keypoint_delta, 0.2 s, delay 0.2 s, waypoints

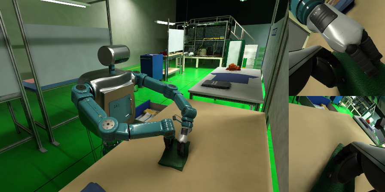R 125 602 766, 0 100 0, 38 0 92, 39, tips 15 20 124, 21 74 125, 4 74 125. L 192 602 729, 0 100 0, 38 0 92, 40, tips 15 -19 124, 21 -74 125, 4 -74 125. Base. Camera 1435, -1 34 94, 100 3 0

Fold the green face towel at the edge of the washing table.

R500500500498501496502500504t500500500i500500500m500500500 L500500500502501504498501496t500500500i500500500m500500500 B500500500
